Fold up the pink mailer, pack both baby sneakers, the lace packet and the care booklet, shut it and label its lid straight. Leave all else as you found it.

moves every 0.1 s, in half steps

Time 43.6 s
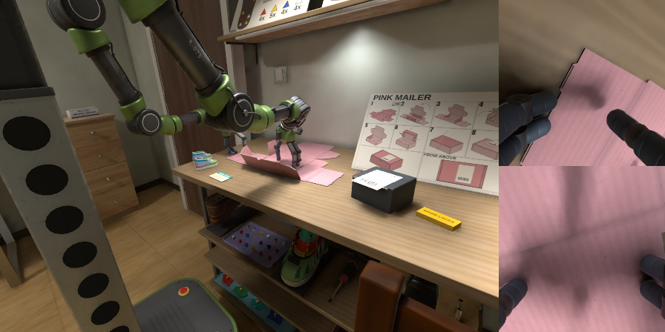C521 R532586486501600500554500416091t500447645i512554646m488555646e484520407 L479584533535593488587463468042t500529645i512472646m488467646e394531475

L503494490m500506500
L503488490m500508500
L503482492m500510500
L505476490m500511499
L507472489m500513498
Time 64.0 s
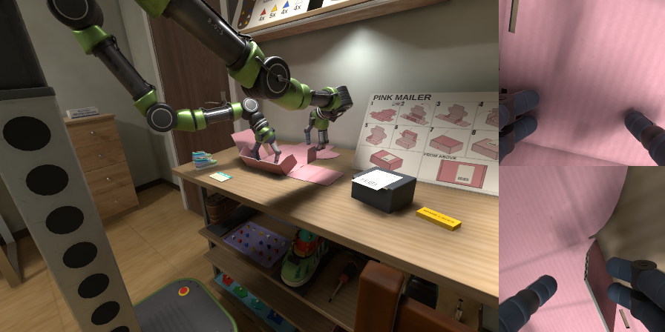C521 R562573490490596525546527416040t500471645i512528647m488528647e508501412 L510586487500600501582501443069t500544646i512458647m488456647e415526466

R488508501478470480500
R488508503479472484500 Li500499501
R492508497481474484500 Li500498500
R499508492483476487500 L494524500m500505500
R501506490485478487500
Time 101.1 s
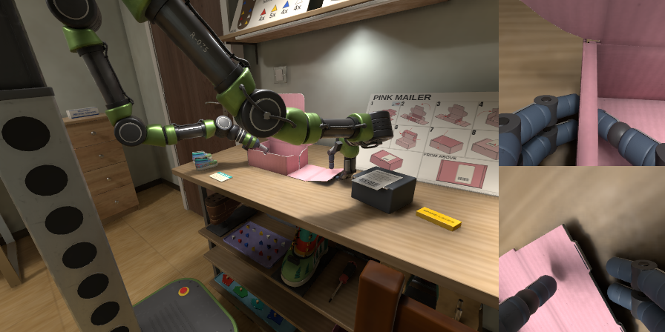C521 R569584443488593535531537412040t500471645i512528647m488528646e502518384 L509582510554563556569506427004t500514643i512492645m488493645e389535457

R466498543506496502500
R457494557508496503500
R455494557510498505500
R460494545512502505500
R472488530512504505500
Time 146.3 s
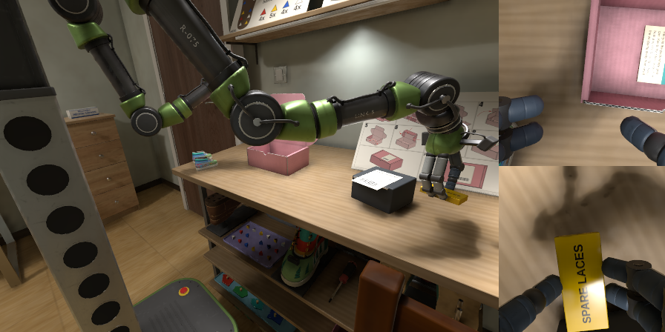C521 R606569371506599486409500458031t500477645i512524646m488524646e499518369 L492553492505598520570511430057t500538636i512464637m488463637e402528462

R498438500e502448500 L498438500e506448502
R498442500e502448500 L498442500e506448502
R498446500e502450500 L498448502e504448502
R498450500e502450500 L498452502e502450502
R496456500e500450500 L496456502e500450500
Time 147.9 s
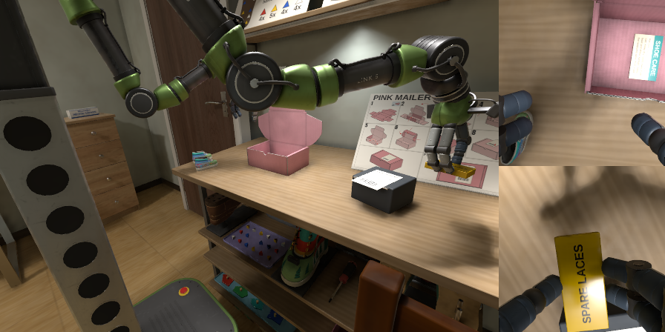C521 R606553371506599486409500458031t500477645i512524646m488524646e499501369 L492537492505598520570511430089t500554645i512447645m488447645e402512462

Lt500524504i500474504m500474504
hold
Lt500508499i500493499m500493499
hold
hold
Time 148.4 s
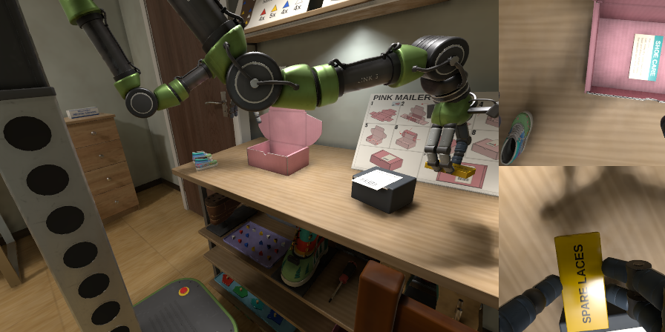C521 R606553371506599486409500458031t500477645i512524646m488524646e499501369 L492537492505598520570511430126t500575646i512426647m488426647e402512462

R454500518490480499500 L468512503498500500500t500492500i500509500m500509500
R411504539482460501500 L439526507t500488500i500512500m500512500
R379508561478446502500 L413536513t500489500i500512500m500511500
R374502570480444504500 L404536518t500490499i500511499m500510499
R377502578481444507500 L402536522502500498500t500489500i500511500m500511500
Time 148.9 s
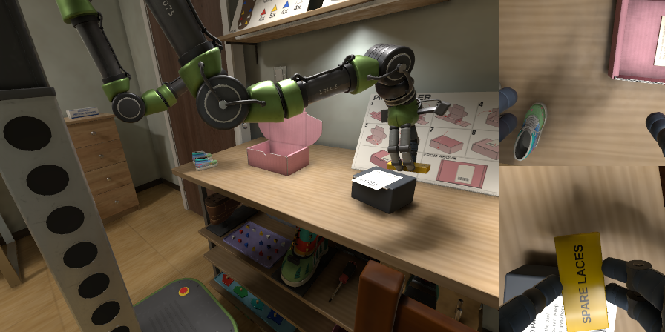C521 R586554381511597477427492432030t500477645i512524646m488524646e483509372 L477543494506598519570510429101t500560646i512442647m488441647e391514459

R381502581483446509500 L406534527506500498500t500489500i500512500m500511500
R383504581485448511500 L407532529510502499500t500489500i500512500m500512500
R383502579485448511500 L407530533514502499500t500489500i500512500m500512500
R381500579487448511500 L407530539516502501500t500489500i500511500m500512500
R380498577487448511500 L406530543518500503500t500495500i500505500m500505500
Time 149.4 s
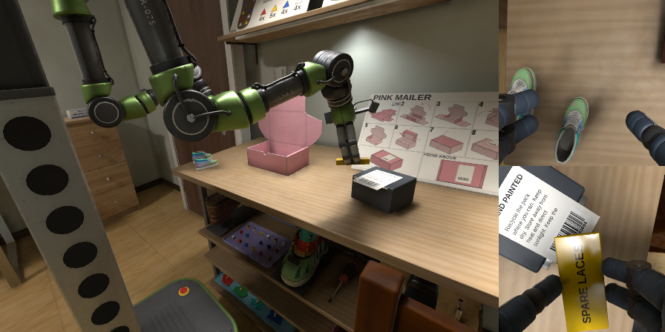C521 R560555399516594471461479410030t500477645i512524646m488524646e465514373 L456550502507596527569515430067t500543646i512459647m488459647e374516450

R378496575489448513500 L410532543519498508500t500496500i500504500m500505500
R376498572489446515500 L412534541519498510500m500501500
R376498570489446515500 L417536539517496511500t500494499i500505499m500505499
R376500568489444515500 L419536538515496513500t500499500i500501500m500501500
R376500568491442515500 L425534532515496515500t500494499i500505500m500506500
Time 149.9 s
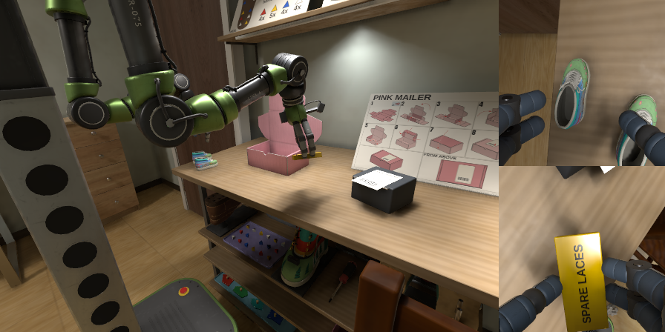C521 R536554413519593469498469405030t500477645i512524646m488524646e452516370 L439557511500592539569528433059t500539645i512463646m488462646e366515441

R380502571493438515500 L434532525513496515500t500501500i500499500m500499500
R387504581495436518500 L457522515t500501500i500499500m500499500
R400508592499436518500 Lt500502500
R425512610505440516500
R450516622511448515500 L500498500
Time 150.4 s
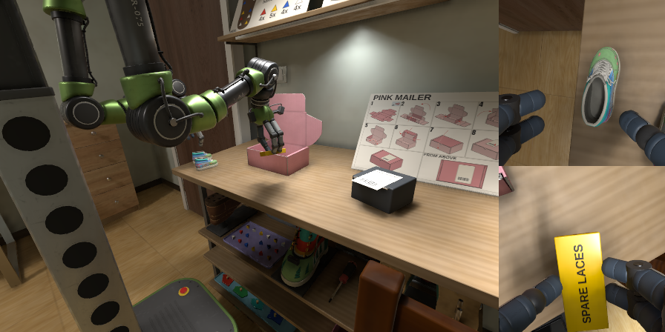C521 R511556435522595477549469419030t500477645i512524646m488524646e450516370 L430562514494590544568536436059t500539645i512463646m488462646e364514438

R478518631517458513500
R497516634521466514500
R515510636523474512500
R527506635525482512500
R538506631527488510500
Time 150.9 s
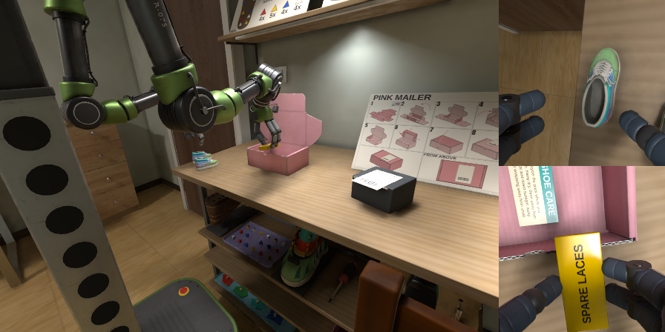C521 R513559465517599497568486428030t500477645i512524646m488524646e462514385 L430562515493590544568536436059t500539645i512463646m488462646e364514438

R544512626527492510500
R542536606523496508500
R534562581518498505500
R520582546
R511584519506500500500
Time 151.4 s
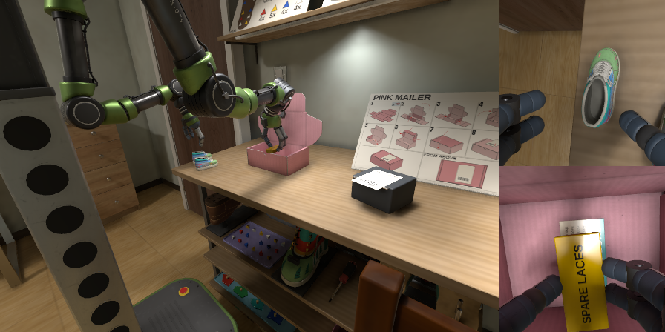C521 R520571485512599510571499430030t500477645i512524646m488524646e473508398 L430562515493590544568536436059t500539645i512463646m488462646e364514438

R504576502
R500564498
R500550498
R500540498
R500526498
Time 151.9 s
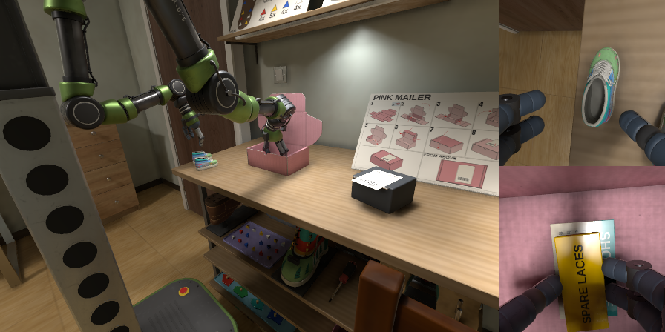C521 R520583485512599511571499430030t500477645i512524646m488524646e475507401 L430562514493590544568536436059t500539645i512463646m488462646e364514438

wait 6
L500498498
hold
hold
R500498498
hold
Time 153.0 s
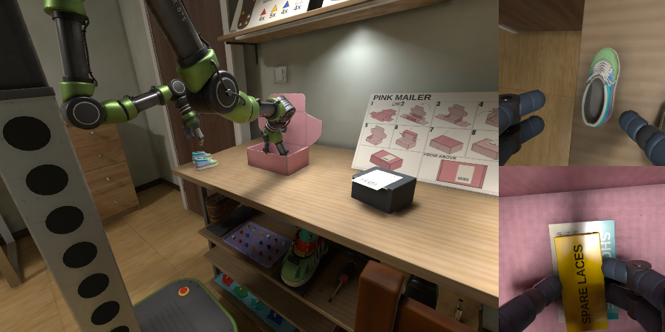C521 R520584485512599511571499429030t500476645i512524646m488524646e475506401 L430562514493590544568536436059t500539645i512463646m488462646e364514438

hold
hold
Rt500504499i500495499m500496499 L502520500500498500500t500499500i500501500m500501500
R498496498t500501500i500499500m500499500 L504542504502496500500t500494500i500504500m500504500
R496478498t500499500i500501500m500501500 L504558506502494500500t500497500i500502500m500502500
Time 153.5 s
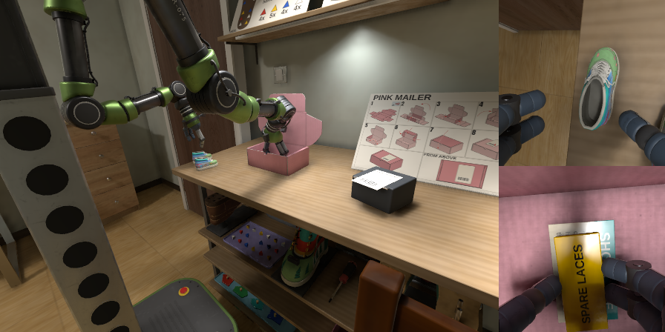C521 R521584485512599511571499429031t500476645i512524646m488524646e475506401 L431565515493590544569536437057t500538645i512463646m488463646e364514438

R496456498t500498500i500503500m500503500 L504560506t500492499i500506499m500506499
R496428500t500497500i500504500m500504500 L501556508t500501500i500499500m500499500
R496408496 L499552510m500499500
R492400479t500497500m500501500 L497546510
R482408452500498500500 L496538506
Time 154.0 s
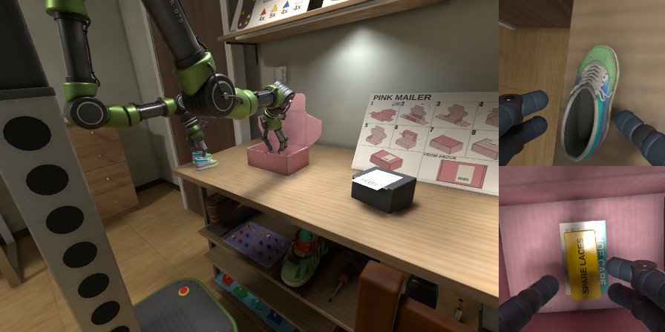C521 R520569484512599511571499429039t500472645i512528647m488528646e472508397 L431577517492589544570536439054t500536645i512465646m488465646e365514439

R468440419t500498500i500501500m500500501 L498524504
R456476392498496498500 L498510500
R450502376498496498500m500501500
R448508369500494496500
R452500370504490494500
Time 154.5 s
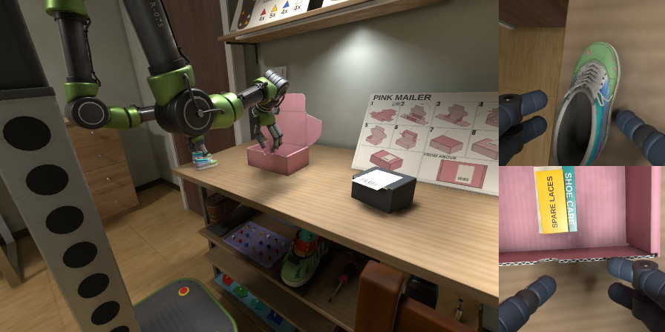C521 R511562462513598512573498432041t500470645i512529647m488529646e459515379 L431581518492589544570536439055t500536645i512464646m488464646e366515440

R466484377509486491500
R507460410517480483500
R552442448526474478500
R591436489528474474500
R609440513526476472500
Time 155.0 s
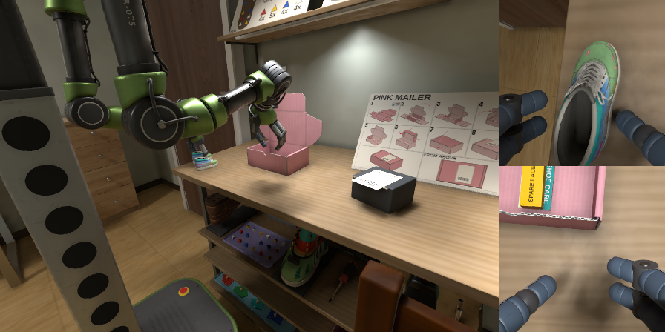C521 R515553444523593529582498443041t500470645i512529647m488529646e449516368 L431581518492589544570536439055t500536645i512464646m488464646e366515440

R619444524522480472500
R620450524520482470500
R623458520517484467500
R621468514515486463500
R612486507509488459500
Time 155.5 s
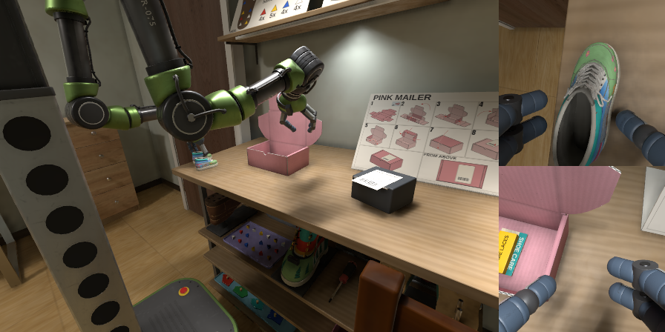C521 R543543450538580547588485455041t500470645i512529647m488529646e463515376 L431581518492589544570536439055t500536645i512464646m488464646e366515440

R594504500503492460500
R560508497500496472500
hold
hold
hold
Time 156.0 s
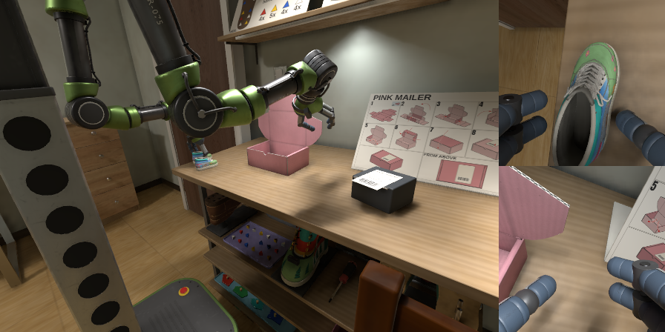C521 R556543450550571550585470458041t500470645i512529647m488529646e467514377 L431581518492589544570536439055t500536645i512464646m488464646e366515440

hold
R498500500 L498498500500498500500t500496500i500504500m500504500
Lt500488500i500512500m500512500
hold
L498498500t500488500i500512500m500512500
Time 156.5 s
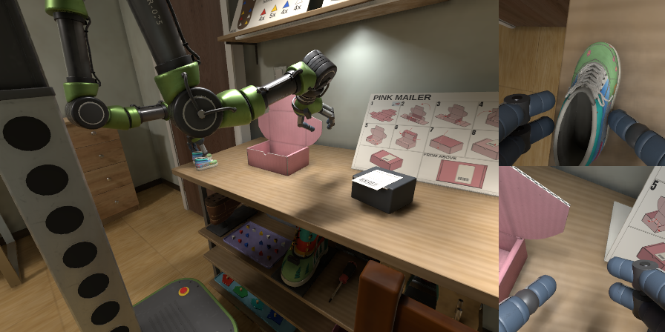C521 R556543450550571550585470458041t500470645i512529647m488529646e467514377 L431581518492589544571536439038t500528645i512473646m488473646e366515440

L496488500t500498500i500502500m500502500
L496472498t500494498i500503499m500504499
L498442494t500489496i500507498m500507498
L501422490t500488496i500508498m500508498
L501434490t500489497i500510498m500510498
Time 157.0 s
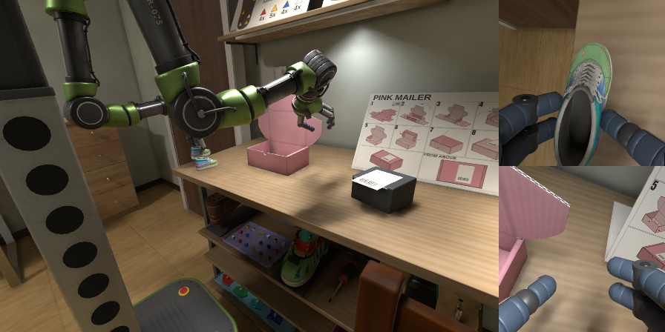C521 R556543450550571550585470458041t500470645i512529647m488529646e467514377 L431572517492589544571536439027t500522644i512477646m488477646e365514439

hold
hold
Lt500489497i500509497m500509497
hold
L502494496500500502500
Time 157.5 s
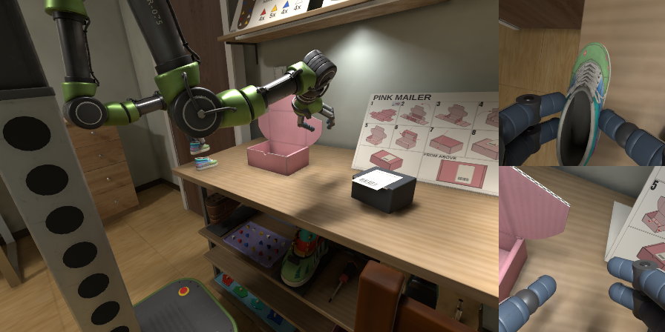C521 R556543450550571550585470458041t500470645i512529647m488529646e467514377 L431568516492589544571536439023t500520644i512479646m488479646e365514439

L526470482497500514500
L553446462498500526500
L577438438499496536500
L585446416505494539500
L580452400509494537500
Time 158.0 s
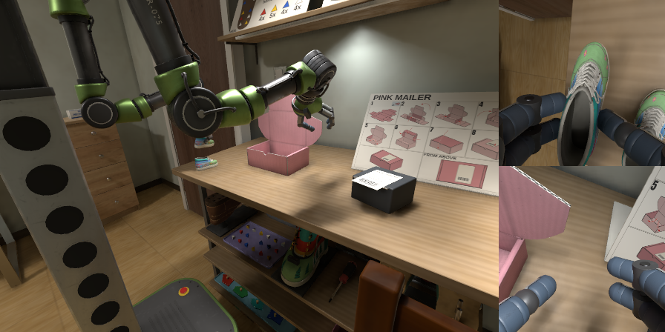C521 R556543450550571550585470458041t500470645i512529647m488529646e467514377 L442559507474586544563549440022t500520644i512480645m488480645e372516449

L571454393512494531500
L576464402511496519500
L591478421508500505500
L608494450503502492500
L622504476497504482500
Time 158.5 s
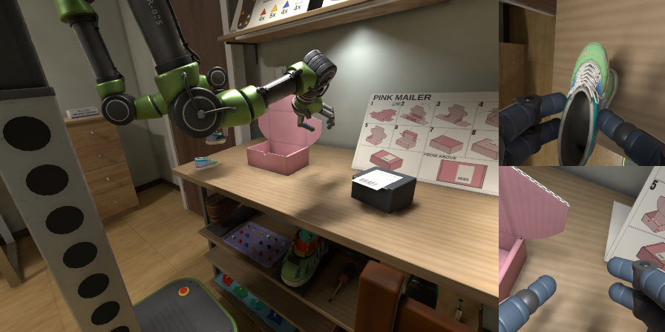C521 R556543450550571550585470458041t500470645i512529647m488529646e467514377 L462552488463578550557561446022t500519644i512480645m488480645e389515454

L629506494494504477500
L630506502494502475500
L632504507494502475500
L630504510494502473500
L629506514492502473500
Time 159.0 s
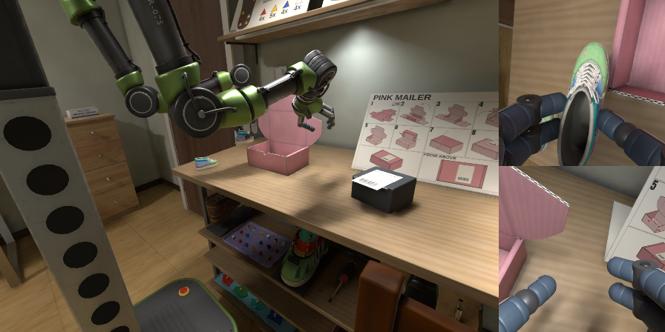C521 R556544450550571550585470458041t500470645i512529647m488529646e467514377 L492554488477585547566549443022t500519644i512480645m488480645e408510457

L623516518492500473500
L597544520494500477500
L565572519495500484500
L529586514497500490500
L509584511
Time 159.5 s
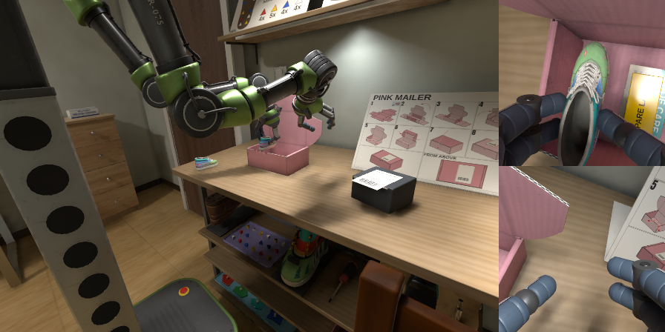C521 R556544450550571550585470458041t500470645i512529647m488529646e467514377 L512565491488589543572537441022t500519644i512480645m488480645e421504460

L497572508
L494562506
L494550504
L494538502
L496522500
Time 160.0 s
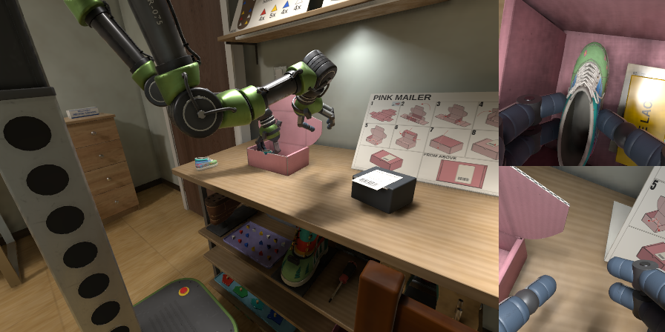C521 R556544450550571550585470458041t500470645i512529647m488529646e467514377 L512577492490590543572536441022t500519644i512480645m488480645e422503461

hold
L498502500500500498500
hold
hold
Lt500493498i500506499m500506499
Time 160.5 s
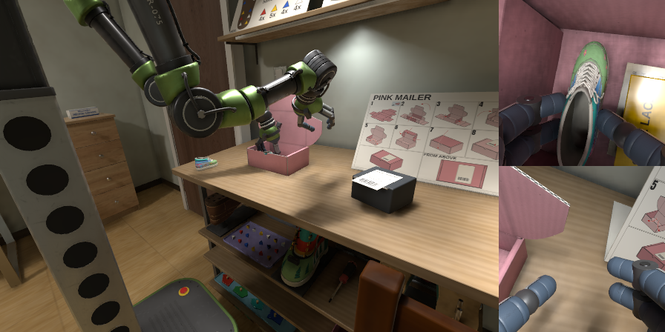C521 R556543450550571550585470458041t500470645i512529647m488529646e467514377 L512579492490590543573536441021t500519644i512480645m488480645e422503461

Lt500498500i500502500m500502500
Lt500501500i500499500m500499500
Lt500503500i500498500m500498500
Lt500504500i500497500m500497500
Lt500504500i500497500m500497500
